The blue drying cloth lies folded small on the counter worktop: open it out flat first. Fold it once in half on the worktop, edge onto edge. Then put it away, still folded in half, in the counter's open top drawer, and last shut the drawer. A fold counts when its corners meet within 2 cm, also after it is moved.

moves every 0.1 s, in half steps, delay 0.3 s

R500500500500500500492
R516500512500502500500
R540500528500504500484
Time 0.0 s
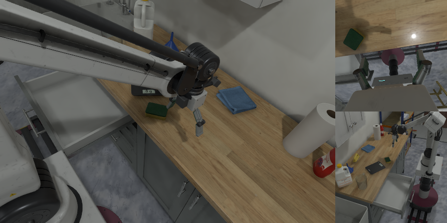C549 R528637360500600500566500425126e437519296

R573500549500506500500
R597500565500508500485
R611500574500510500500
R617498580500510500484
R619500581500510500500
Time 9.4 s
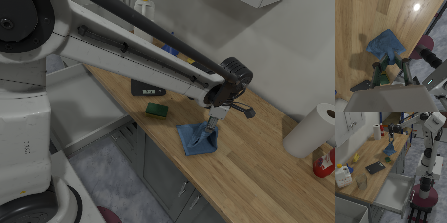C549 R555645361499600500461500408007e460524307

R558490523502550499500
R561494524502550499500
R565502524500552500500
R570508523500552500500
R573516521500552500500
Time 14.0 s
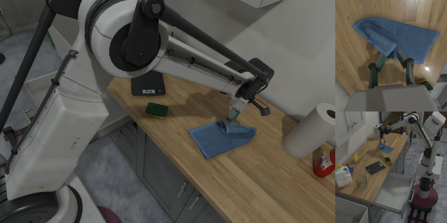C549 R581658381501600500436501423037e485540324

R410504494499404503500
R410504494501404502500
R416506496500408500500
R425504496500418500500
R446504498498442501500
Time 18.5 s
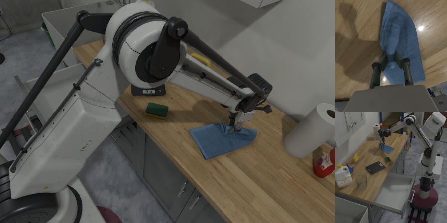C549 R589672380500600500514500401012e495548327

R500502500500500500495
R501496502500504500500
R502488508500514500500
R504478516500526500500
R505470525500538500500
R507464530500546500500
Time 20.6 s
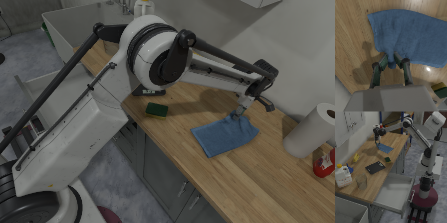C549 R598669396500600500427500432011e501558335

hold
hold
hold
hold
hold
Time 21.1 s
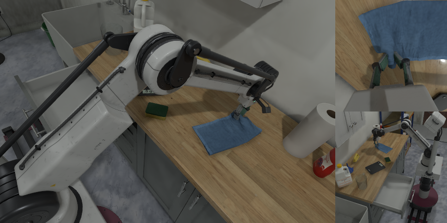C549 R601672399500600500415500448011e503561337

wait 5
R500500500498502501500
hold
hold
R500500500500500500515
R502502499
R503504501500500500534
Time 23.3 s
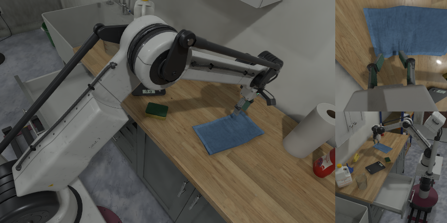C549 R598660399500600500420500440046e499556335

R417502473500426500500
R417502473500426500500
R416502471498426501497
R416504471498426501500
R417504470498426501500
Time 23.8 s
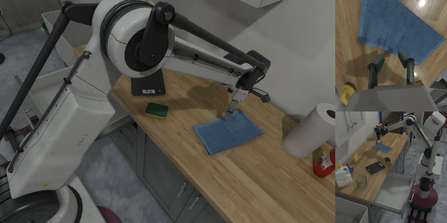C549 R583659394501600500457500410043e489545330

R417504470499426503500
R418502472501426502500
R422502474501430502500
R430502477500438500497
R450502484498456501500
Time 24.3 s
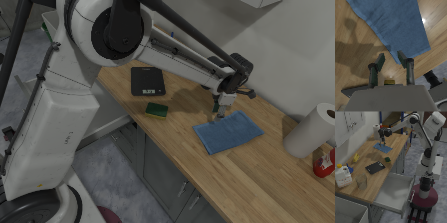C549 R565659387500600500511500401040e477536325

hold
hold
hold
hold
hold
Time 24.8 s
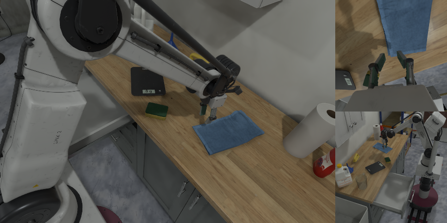C549 R556660384500600500538500408037e472532322

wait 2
R503522496
R504542495500502500500
R506558494
R507560496
R503554496500502500500
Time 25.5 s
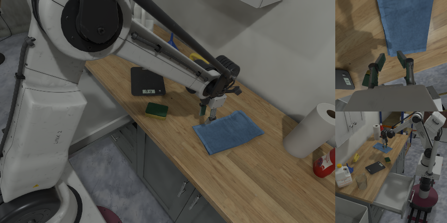C549 R556662384500600500539500408037e473533323

R502546499
R502540499
R500534500
R500526500
hold
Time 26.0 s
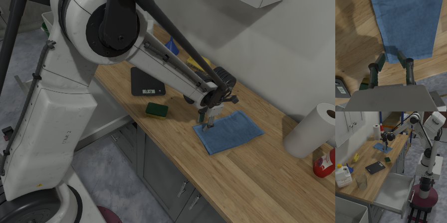C549 R557672383500600500537500407037e478536326

hold
hold
R500502500500500500471
hold
hold
hold
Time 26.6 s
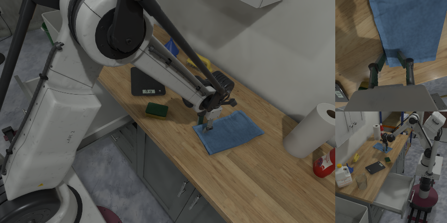C549 R557675383500600500537500407037e480538327

hold
hold
hold
R500500500500500500497
hold
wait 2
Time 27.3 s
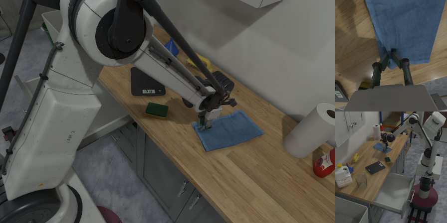C549 R557676383500600500537500407007e480538327

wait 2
R503484494
R506466485
R509442475
R510426467
R510426467
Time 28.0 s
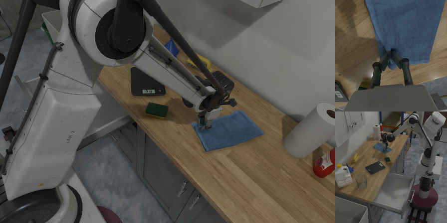C549 R557675383500600500537500407006e479537326

R508434473
R506456481
R503476489
hold
hold
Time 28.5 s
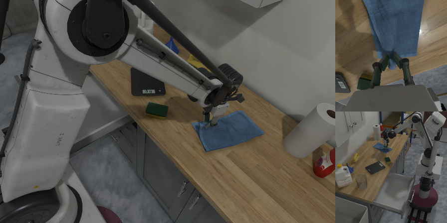C549 R559662377500600500537500407006e473532320

hold
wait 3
R508486477500502500500
R517470452
R527452419
R533442398500502500500
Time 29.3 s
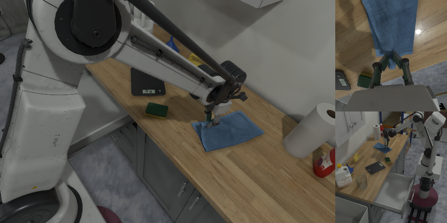C549 R559660376500600500537500407006e472532319

R539446383
R542458372500504500500
R543482367
R543506367
R543530370
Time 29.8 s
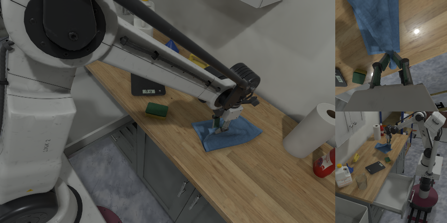C549 R565651360500600500536500407006e469528310

R541550375499502498500
R536562387
R532568400
R527574417498502501500
R522580428498502501500
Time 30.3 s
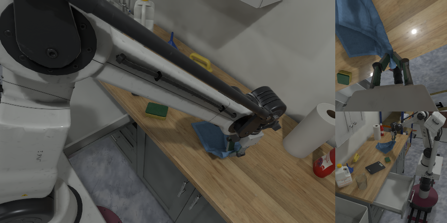C549 R573653337500600500535501406006e472528304

R519580439
R516574450500502500518
R510552465
R506528478500500500525
R505506488
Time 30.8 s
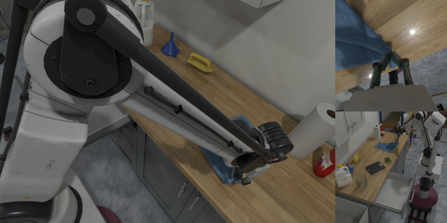C549 R579667321500600500534500406006e482533301

R504490491
R507460487
R508434486
R509428500500488500500
R507438521500476500500
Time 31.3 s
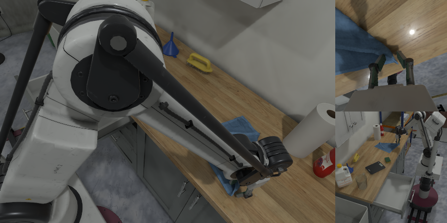C549 R581673316500600500534500406036e486535299

R505460547500462500500
R502476565499456498500
R500486575499452498500
R500492580500452500500
R499494581500450500500
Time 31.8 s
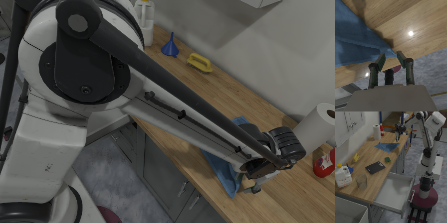C549 R582661318500600500545500411036e481532300

R499494581500450500500
R500494582500450500500
R500494582500450500500
R501494581500452500500
R500494582502452499500
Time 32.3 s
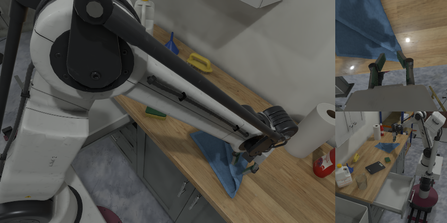C549 R582660332500600500569500428036e481532304

R499494581502452499500
R500494582503450501500
R500494582501450502500
R499494581500450500500
R499494578500454500500
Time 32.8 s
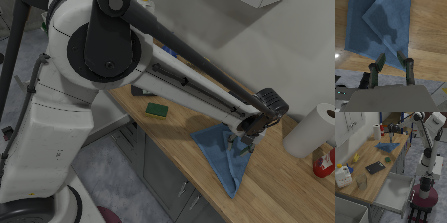C549 R581659349500600500590500457036e482534311

R499496569500458500500
R501496547500472500500
R501498527
hold
hold
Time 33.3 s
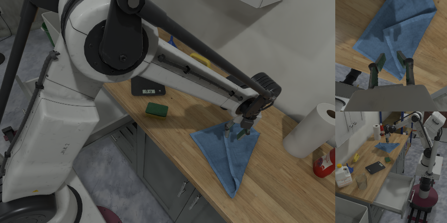C549 R581657363500600500599500485036e483536316

hold
hold
R503524505500496500500
R506548511500492500500
R509570516500490500500
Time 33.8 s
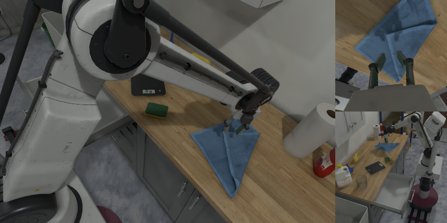C549 R581657367500600500600500492036e483536317

R510574518500490500500
R507566512500492500500
R504554507
R502546504
R500538500
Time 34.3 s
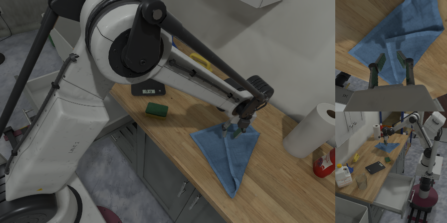C549 R582668369500600500600500497036e489541321

R500528500
hold
hold
hold
hold
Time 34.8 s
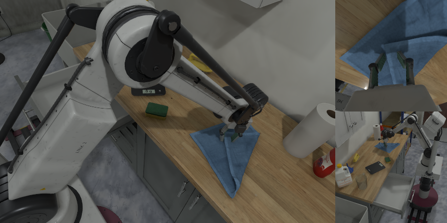C549 R583675370500600500600500498036e492544323

R500502500500500500472
hold
hold
hold
hold
hold
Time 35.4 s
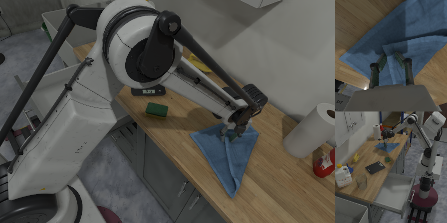C549 R583676369500600500600500498014e492544323

hold
R500500500501500502497
hold
hold
hold
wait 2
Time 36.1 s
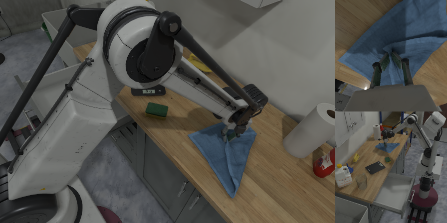C549 R583676370500600500600500498006e492544323

R505484497500504500509
R512466493500508500500
R518442488499512498507
R525426484499514498500
R525424484500514500500
R523434488500514500500
R514454492
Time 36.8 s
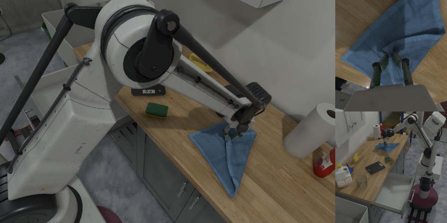C549 R584672369500600500600500495007e491543322

hold
R504490498
hold
hold
hold
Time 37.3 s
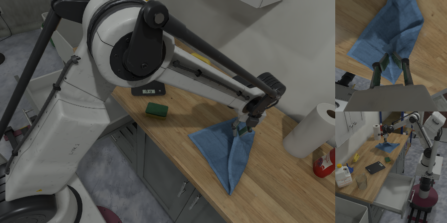C549 R588660367500600500599500487007e488540319

R517492489502510499500
R534480479504520498500
R556468465504534498500
R569462455504540495500
R576464452504546495500
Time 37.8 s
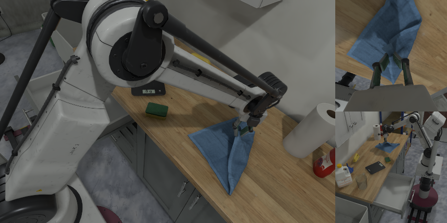C549 R590659365500600500599500483007e489540318

R581468449504548495500
R581478449504548495500
R583490448505548497500
R581506449505548497500
R581520449505550497500
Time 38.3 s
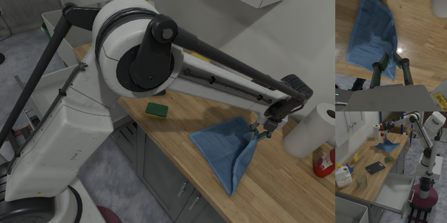C549 R603652358502600503591499458007e492542315

R581532451505550497500
R576540452505548497500
R572546456505546497500
R566550457504542498500
R563560461504538500500
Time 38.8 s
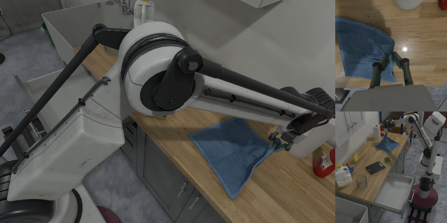C549 R620655347505600505570500429007e503550311

R559568463504532500500
R554574466504528500500
R544572472502524499518
R531552478502518499500
R519528485502510499527
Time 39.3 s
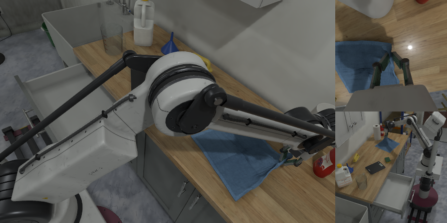C549 R632667340507600507551502414007e513560309

R509506491
R504488491
R505458484
R499432473
R466424459496500502500
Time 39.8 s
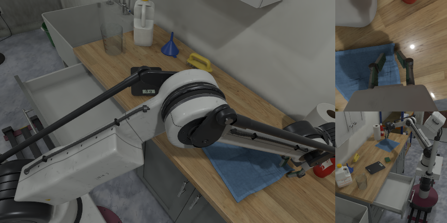C549 R637673337508599507544503410035e517564308

R429436450
R394456444496500505500
R373472442494500506500
R365482444495500507500
R360488444493500508500
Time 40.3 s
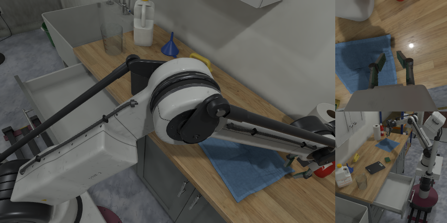C549 R629661329507600506544502410035e509554304

R360488444493502508500
R362490443493502508500
R371490448495502507500
R386492455495500507500
R422494470
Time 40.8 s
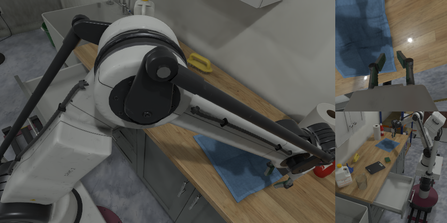C549 R603658318503600502543501410035e492538300

R455498484
hold
hold
hold
R500500500
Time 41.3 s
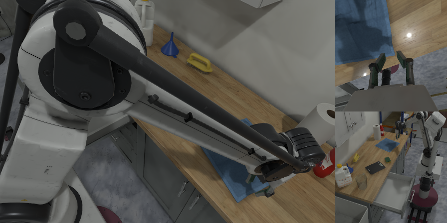C549 R588657312501600500543500410035e482532297

R500504500
R501526502500498500500
R500550504
R500570504500496500500
R500576504500494500500
R499568503
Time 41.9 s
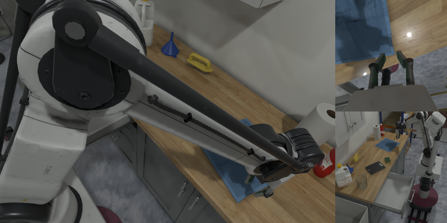C549 R588659312500600500543500410035e483533297

R499558503
R499548503
R500540500
R500528500
hold
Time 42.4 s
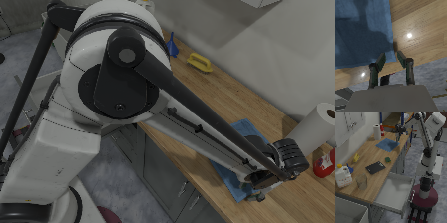C549 R588672312500600500546500411035e491538299

hold
hold
R500504500
hold
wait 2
R500504500500500500472
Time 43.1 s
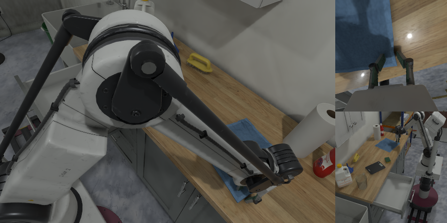C549 R588676312500600500546500411035e493539299

hold
hold
hold
hold
hold
hold
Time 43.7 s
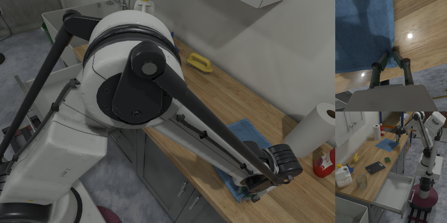C549 R588677312500600500546500411007e493539299

hold
R496478509
R491452521
R482420537
R474402553
R465398569
R458406585
R449420599
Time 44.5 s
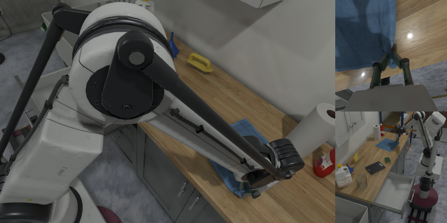C549 R587671315500600500546500411007e489537299

R445436608
R442460614
R442484619
R441516617
R443538613
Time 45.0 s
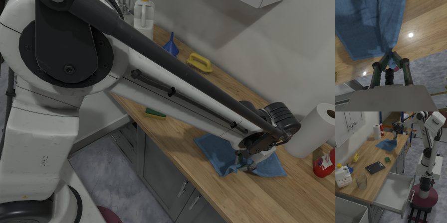C549 R577653333500600500546500411007e473528304

R450550600
R459548584
R472534557
R484520529
hold
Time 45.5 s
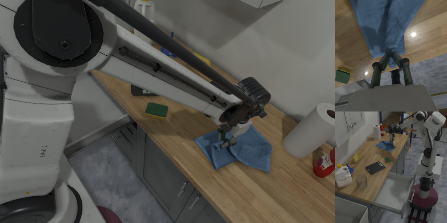C549 R567655353501600500546499411007e471529309

hold
hold
hold
hold
R489514508500502500500
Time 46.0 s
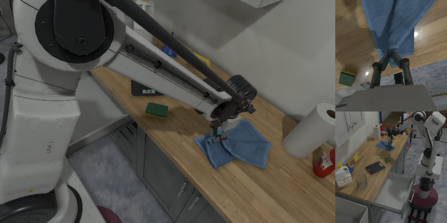C549 R563660360500600500546500411007e472530313

R478532514500504500500
R470550524500506500500
R469560526
R473562526
R480558522500502500516
R488542516
R492524511500500500526
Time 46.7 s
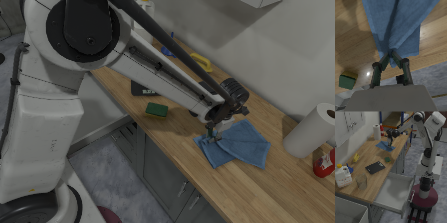C549 R559667363500600500544500410007e475532316

R496506509
R498492508
R495466512
R495440516501502502500
R510428510500510500500
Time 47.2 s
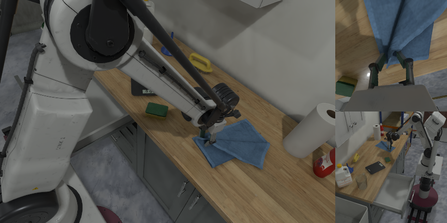C549 R557674366501600500543500410035e477534319

R534430500500522500500
R561448482500534500500
R578466468500542500500
R590478460500546500500
R594484455500546500500
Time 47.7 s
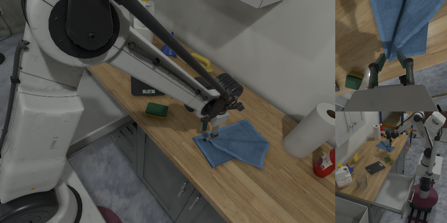C549 R559663368500600500538500407035e473531316

R598488453500546500500
R598488453500548500500
R598488453499548498500
R598488453499548498500
R597488452499548498500
